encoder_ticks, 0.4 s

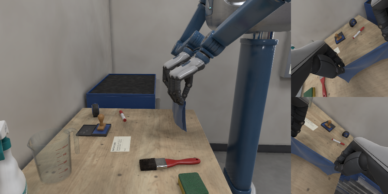R joints 28 4 -89 112 -8 -104 84, 374 207 167, -2 1 -100, 100 8 -2, 0, tips 21 57 177, 30 73 179, 6 72 177, -18 70 173, -40 73 155. L joints -46 84 -15 136 -10 -51 95, 359 418 167, -1 0 -100, -100 -9 1, 0, tips 22 -58 178, 30 -77 179, 6 -72 178, -18 -70 173, -39 -73 155. Torso joints 744. Camera 465 1321 462, 5 -95 -30, -100 -6 0
2372,2097,1031,3318,1961,868,3004,0,21,57,177,30,73,179,6,72,177,-18,70,173,-40,73,155,1520,3006,1883,3597,1932,1473,3131,0,22,-58,178,30,-77,179,6,-72,178,-18,-70,173,-39,-73,155,744

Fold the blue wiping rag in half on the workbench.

2372,2093,1034,3325,1963,855,2998,0,23,79,170,29,60,174,6,68,176,-18,70,173,-39,74,155,1505,3032,1888,3609,1929,1464,3156,0,23,-79,170,29,-64,174,6,-68,175,-18,-70,173,-39,-73,155,744
